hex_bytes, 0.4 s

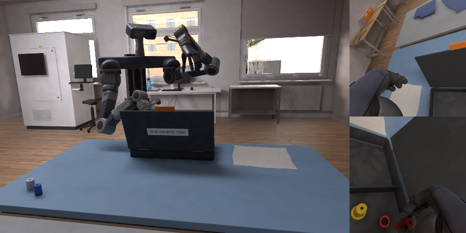R -114 367 1203, -1 100 0, 62 0 -79, 10, tips 15 34 124, 23 57 125, 6 59 125, -10 43 56, -22 42 51. L 73 26 1279, 0 100 0, -41 0 91, 96, tips 15 12 123, 21 -106 124, 4 -106 125, -13 -107 122, -28 -104 102. Base. Camera 470, -1 21 98, 100 3 0

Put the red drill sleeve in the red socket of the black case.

8B58929C080781288DFFF8008008008008008008008008008008008008008008007FB801800800800800000800800800800800800800800800800800800800800800800800800
